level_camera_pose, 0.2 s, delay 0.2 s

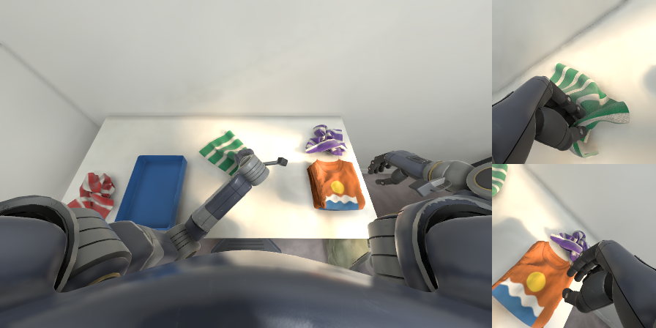R 405 467 206, 0 100 0, -17 0 98, 18, tips 15 30 124, 21 63 125, 4 63 125, -13 64 122, -28 66 109. L 12 616 314, 0 100 1, 20 1 -98, 8, tips 15 -27 125, 22 -51 126, 2 -49 127, -13 -48 122, -28 -87 110. Base. Head 0 62. Camera 730, 0 88 47, 100 0 0
R601617302500600500483500598018t500500500i500500500m500500500r500500500l500500500 L503654328500600501520501402008t500500500i500500500m500500500r500500500l500500500 B500500500 E500500

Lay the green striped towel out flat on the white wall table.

R601617301500600500483500598019i500501500m500501500 L505661314500600500520500402000t505457481i496523488m504513493r501505498l501498500
